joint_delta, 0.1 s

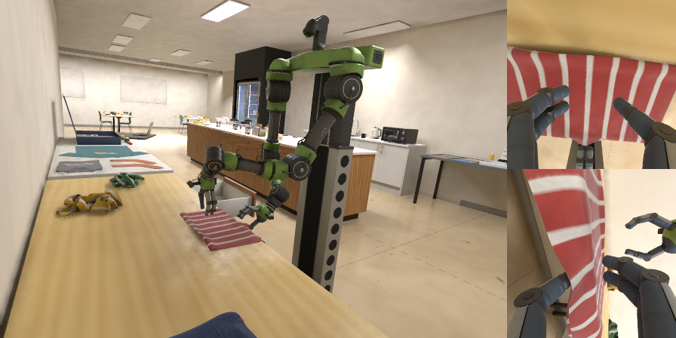R joints -64 -14 89 -41 -62 80, 403 16 807, 98 0 -18, 18 0 98, 26, tips 0 -21 144, 12 22 146, -12 22 146. L joints -15 23 79 38 -90 109, 585 16 891, 0 1 -100, 0 -100 -1, 58, tips 0 38 146, 12 -36 146, -12 -37 146. Torso joints 675. Base. Camera 1035 1038 1309, -54 -82 -21, -84 54 7

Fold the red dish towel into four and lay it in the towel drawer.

R497498505501495500495t500505499i500495499m500495499 L500500500500500500501t500500500i500500500m500500501 B500500500
